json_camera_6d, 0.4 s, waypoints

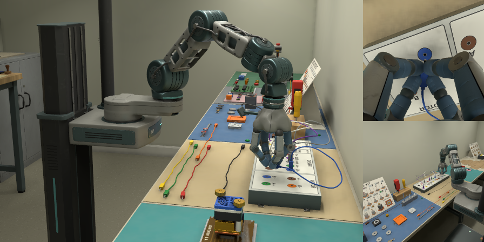R 254 116 1322, -1 97 24, 97 -5 22, 11, tips 0 -12 155, 12 0 155, 0 18 157, -17 0 157. Base. Camera 525, 1 -97 -24
{"arm": {"position": [0.254, 0.116, 1.322], "rotation": [-0.225, -0.237, 0.945, 0.974, -0.045, 0.220], "gripper": 0.011, "thumb": [0.000, -0.012, 0.155], "index": [0.012, 0.000, 0.155], "middle": [0.000, 0.018, 0.157], "ring": [-0.017, 0.000, 0.157]}, "base": [0.000, 0.000, 0.000]}

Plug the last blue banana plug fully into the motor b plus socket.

{"arm": {"position": [0.182, 0.110, 1.350], "rotation": [-0.281, -0.233, 0.931, 0.960, -0.061, 0.274], "gripper": 0.000, "thumb": [-0.001, -0.005, 0.152], "index": [0.003, 0.004, 0.149], "middle": [-0.003, -0.009, 0.140], "ring": [0.007, 0.004, 0.142]}, "base": [0.000, 0.000, 0.000]}
